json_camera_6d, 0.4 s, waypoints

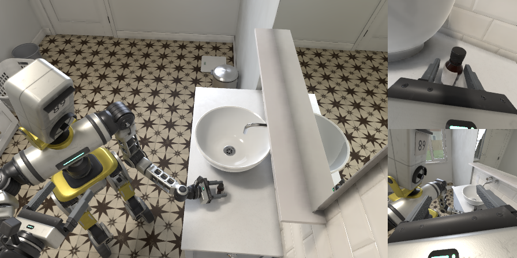R -306 152 625, 30 -66 68, 94 10 -32, 110. L 137 292 1248, 94 -1 35, 23 77 -59, 58. Camera 1215, 0 -61 -79
{"right": {"position": [-0.306, 0.152, 0.625], "rotation": [-0.149, -0.743, -0.653, 0.941, 0.096, -0.324], "gripper": 0.110}, "left": {"position": [0.137, 0.292, 1.248], "rotation": [0.261, -0.632, -0.729, 0.230, 0.775, -0.589], "gripper": 0.058}}

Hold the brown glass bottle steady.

{"right": {"position": [-0.306, 0.152, 0.625], "rotation": [-0.149, -0.743, -0.653, 0.941, 0.096, -0.324], "gripper": 0.110}, "left": {"position": [0.138, 0.295, 1.252], "rotation": [0.177, -0.630, -0.757, 0.221, 0.774, -0.593], "gripper": 0.058}}
